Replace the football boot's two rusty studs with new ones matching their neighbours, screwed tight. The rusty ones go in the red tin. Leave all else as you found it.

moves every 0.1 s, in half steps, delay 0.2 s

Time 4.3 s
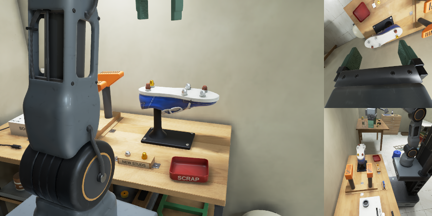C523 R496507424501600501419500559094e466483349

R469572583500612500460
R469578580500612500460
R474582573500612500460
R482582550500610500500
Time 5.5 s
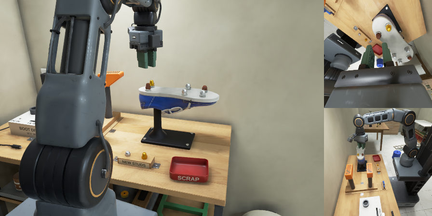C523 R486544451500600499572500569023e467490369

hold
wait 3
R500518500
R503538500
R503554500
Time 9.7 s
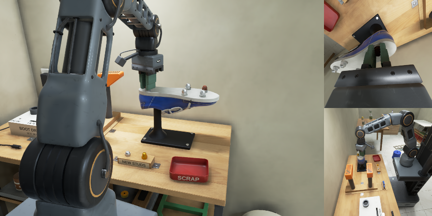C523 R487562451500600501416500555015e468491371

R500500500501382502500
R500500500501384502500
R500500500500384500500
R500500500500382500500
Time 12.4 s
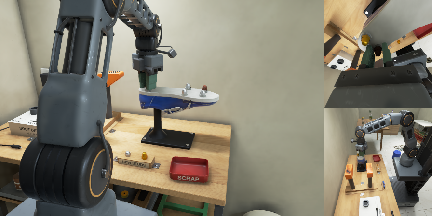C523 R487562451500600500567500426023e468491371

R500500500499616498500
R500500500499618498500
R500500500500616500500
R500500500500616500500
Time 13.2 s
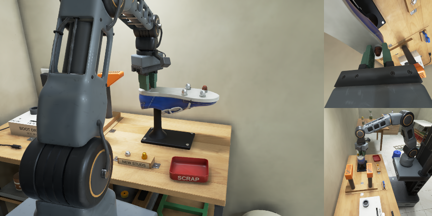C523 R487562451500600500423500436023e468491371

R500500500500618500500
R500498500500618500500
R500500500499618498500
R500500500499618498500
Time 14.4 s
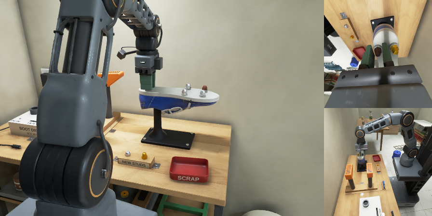C523 R487562451500600500536500593023e468491371

R500498500500584500500
R500500500500554500500
R500500500500526500500
hold
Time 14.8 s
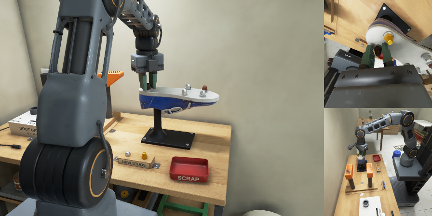C523 R487562451500600500591500541023e468491371

R500500500500502500500
hold
hold
R500500500500498500477
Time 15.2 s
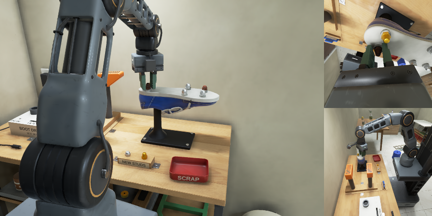C523 R487562451500600500596500529023e468491371

hold
hold
hold
hold
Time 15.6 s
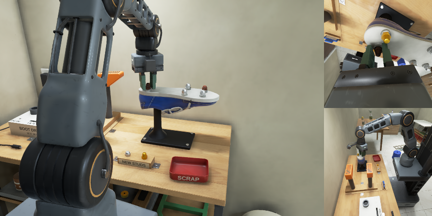C523 R486562451500600500596500530023e468491371

hold
hold
hold
R500500500500474500500
R500500500500442500500
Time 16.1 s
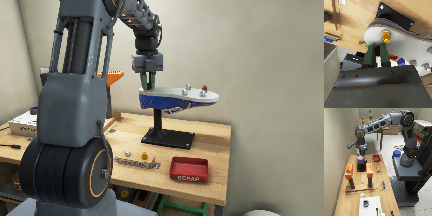C523 R487562451500600500595500530015e468491371

R500500500500414500500
R502500499500394500500
R500500500500386500500
R501500502498384501500
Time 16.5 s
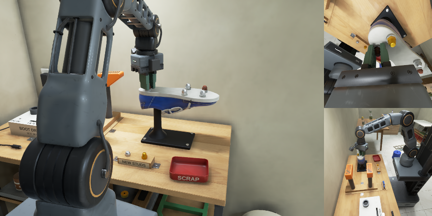C523 R487562451500600500562500578015e468491371

R503500500500382503500
R503500500501382502500
R503500500501384502500
R503500500500382500500
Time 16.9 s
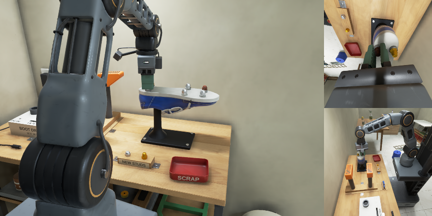C523 R487562451500600500491500600015e468491371

R503500500500384500500
R503500500501382502500
R503500500500382503500
R503500500500384500500
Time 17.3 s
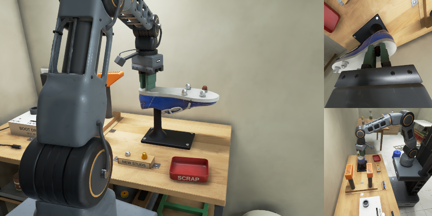C523 R487562451500600501412500547015e468491371

R501500502500384500500
R501500502500382500500
R501500502501384502500
R501500502501382502500
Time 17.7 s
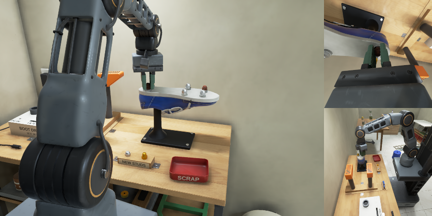C523 R487562451500600500404500473015e468491371

R501500502500382500500
R501500502500380500500
R501500502500380503500
R500500500500384503500
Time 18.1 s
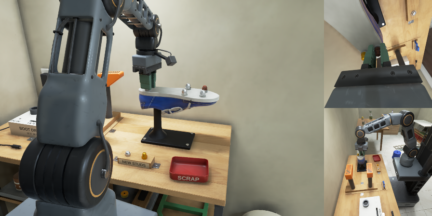C523 R487562451500600500460500408015e468491371

R500500500500382500500
R500500500500388500500
R500500500501414502500
R500500500501446502500
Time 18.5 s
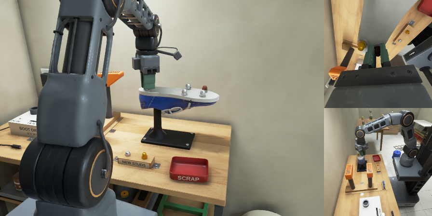C523 R487562451501600500545500411015e468491371

R500500500500472500500
hold
hold
R500500500498500501510
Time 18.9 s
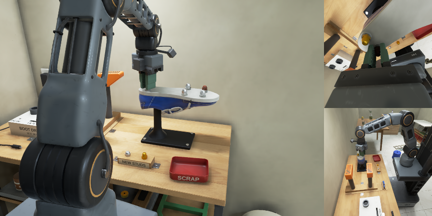C523 R487562451501600500573500432015e468491371

R500500500498500501508
hold
hold
hold
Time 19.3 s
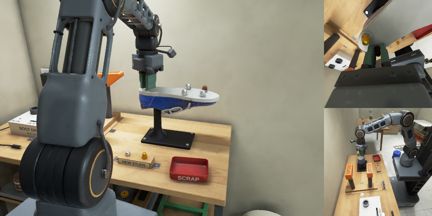C523 R487562451500600500573500432020e468491371

hold
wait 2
R500500500500528500500
R500500500500558500500
R502500499502586499500
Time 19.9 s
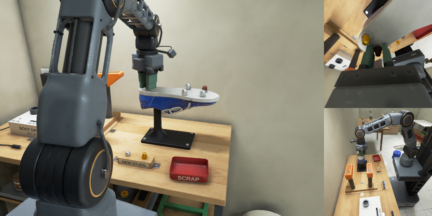C523 R487562451500600500572500430023e468491371

R502500499500606497500
R500500500499616498500
R498502501500616500500
R500500500500616500500
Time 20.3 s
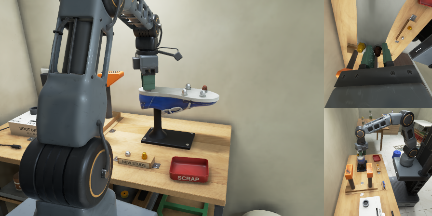C523 R487562451500600500511500401023e468491371

R500498500500618500500
R501500502499618498500
R500500500499618498500
R500500500500616500500
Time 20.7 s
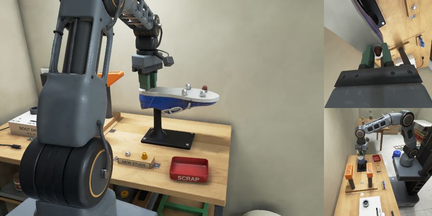C523 R487562451500600500431500428023e468491371

R500500500500618500500
R500500500499618498500
R500500500499618498500
R500500500500618500500
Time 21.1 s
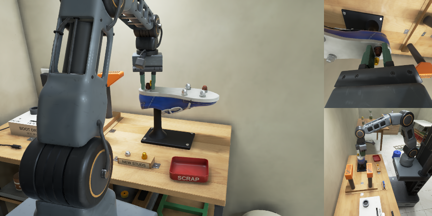C523 R487562451500600500400500507023e468491371

R500500500500618500500
R500500500499618498500
R500500500499618498500
R500500500500616497500
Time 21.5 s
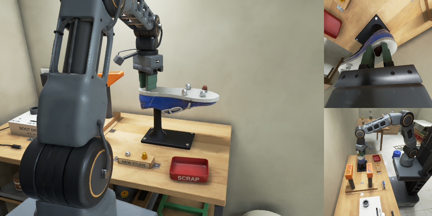C523 R487562451500600500442500581023e468491371

R500500500502618499500
R500500500500618500500
R500500500500618500500
R500500500499616498500
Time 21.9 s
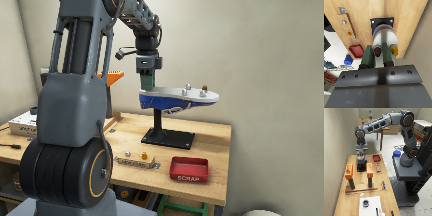C523 R487562451500600500536500593023e468491371

R500498500499612498500
R500500500500586500500
R500500500500556500500
R500500500500528500500
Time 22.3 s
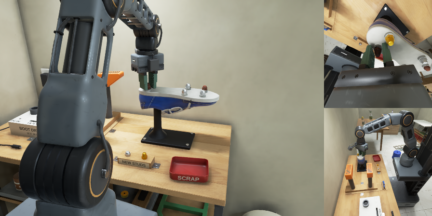C523 R487562451500600500589500546023e468491372

hold
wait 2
R502500499500500500477
hold
hold
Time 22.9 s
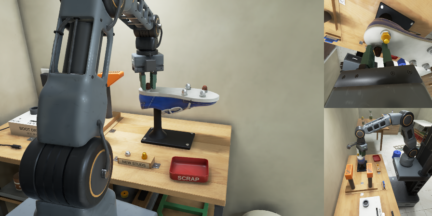C523 R487562451500600500596500529023e468491371

hold
hold
hold
hold
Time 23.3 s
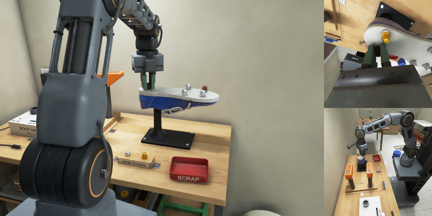C523 R487562451500600500596500529015e468491371

hold
R501500502502472499500
R503500500502442499500
R503498500500414500500
R503498500500392500500
R503498500500384500500
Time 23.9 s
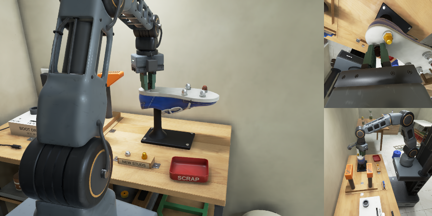C523 R487562451500600500588500548015e468491371

R503498500501382502500
R502498499501382502500
R502498499500380500500
R502498499500380500500
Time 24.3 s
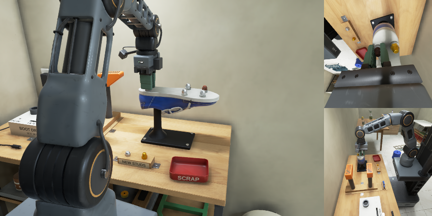C523 R487562451500600500524500597015e468491371

R502498499500380503500
R502498499498380501500
R502498499500380500500
R502498499501382502500
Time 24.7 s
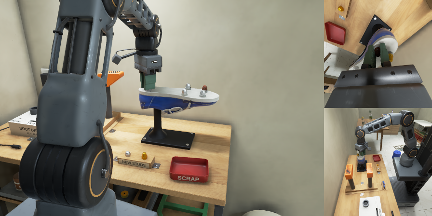C523 R487562451500600500441500580015e468491371

R502498499498382501500
R500498500498382501500
R500498500500380500500
R500498500500382500500
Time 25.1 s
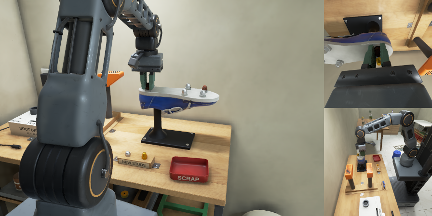C523 R487562451500600500400500506015e468491371

R500498500498384501500
R502498499500384503500
R502498499501382502500
R502498499500382500500
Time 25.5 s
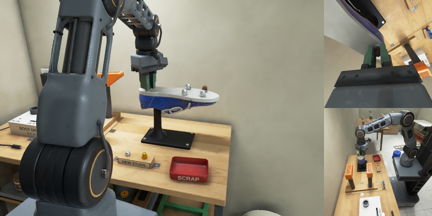C523 R487562451500600500441500419015e468491371

R500498500498384501500
R500498500498382501500
R500498500500388500500
R500498500500412500500
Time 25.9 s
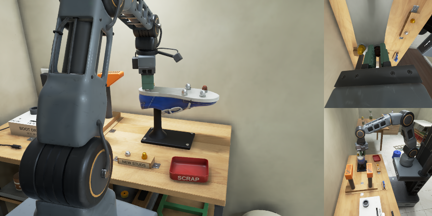C523 R487562451500600500514500401015e468491371

R500498500498444501500
R500498500498474501500
R500498500500492500500
hold
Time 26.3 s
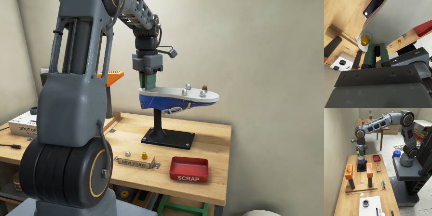C523 R487562451500600500573500431015e468491371

hold
hold
hold
R503496500
hold
hold
R500500500
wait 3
R500500500500500500510
R500500500500500500508
hold
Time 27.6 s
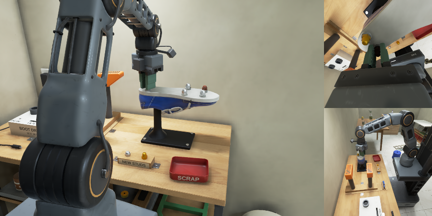C523 R487562451500600500573500432015e468491371

hold
hold
hold
hold
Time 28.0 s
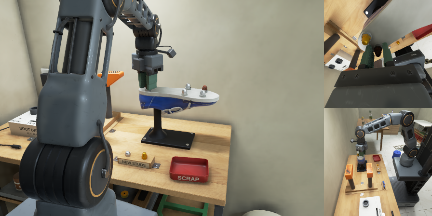C523 R487562451500600500573500432024e468491371

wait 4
R500502500
hold
hold
hold
R500498500500528500500
R503496500500558500500
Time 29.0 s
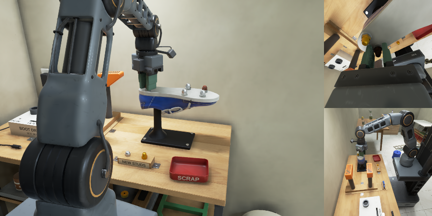C523 R487562451500600500573500432023e468491371

R503496500500586500500
R500498500500606500500
R500500500500614500500
R500500500499618498500
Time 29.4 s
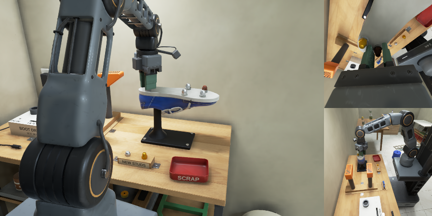C523 R487562451500600500542500409023e468491371

R500500500499618498500
R500500500500618500500
R500500500500618500500
R500500500499618498500
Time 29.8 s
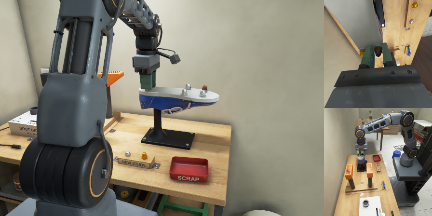C523 R487562451500600500449500414023e468491371

R500500500499616498500
R500500500500616500500
R502500499500618500500
R500500500499618498500
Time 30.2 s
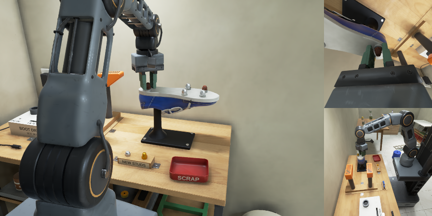C523 R487562451500600500403500474023e468491371

R500500500499616498500
R500500500500616497500
R500500500502618499500
R500498500500618500500
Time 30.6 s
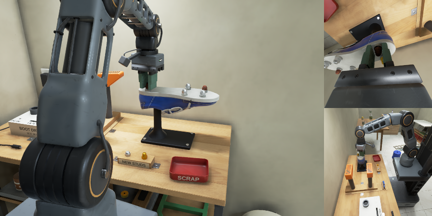C523 R487562451500600500418500558023e468491371

R500500500500616500500
R500500500499616498500
R500500500499618498500
R500500500500618500500
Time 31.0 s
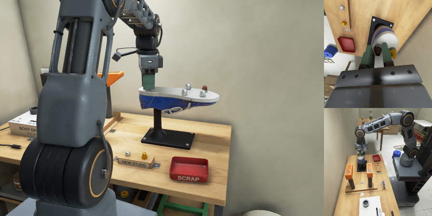C523 R487562451500600500492500600023e468491371

R500500500502616499500
R500498500500612497500
R500500500500588500500
R500500500500556500500
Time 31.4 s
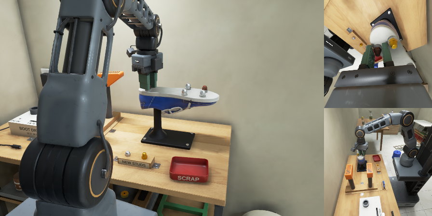C523 R487562451500600500579500562023e468491371

R502500499500528500500
R500500500
hold
hold
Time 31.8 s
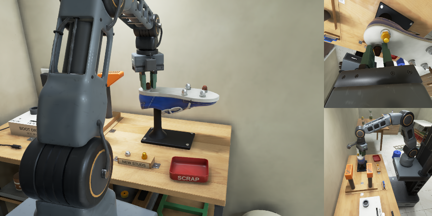C523 R487562451500600500596500530023e468491371

R500500500500498500477
hold
R500500500500500500500
hold
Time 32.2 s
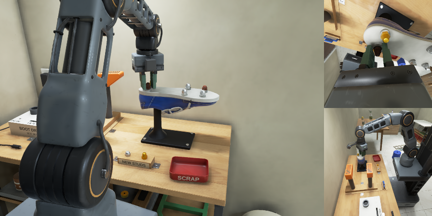C523 R487562451500600500595500530023e468491371

hold
hold
hold
hold
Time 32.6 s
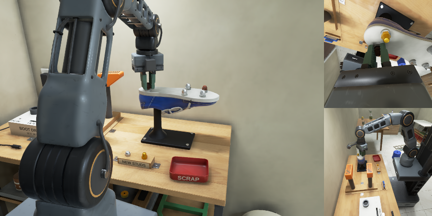C523 R487562451500600500596500530015e468491371

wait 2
R501500502500472500500
R501500502500442500500
R500500500500414500500
R500500500500394500500
R500500500501384502500
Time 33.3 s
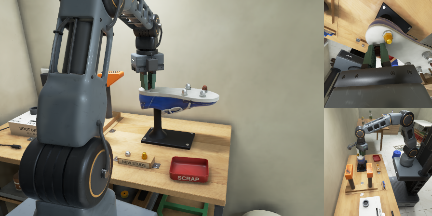C523 R487562451500600500587500549015e468491371

R500500500501382502500
R500500500500382500500
R500500500498382501500
R500500500498382501500
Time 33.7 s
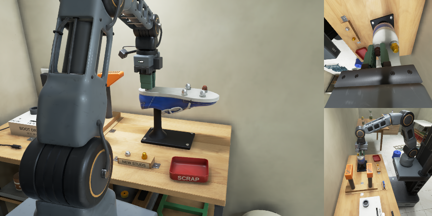C523 R487562451500600500524500597015e468491371

R500500500500382503500
R500500500500382503500
R500500500498384501500
R500500500500382500500
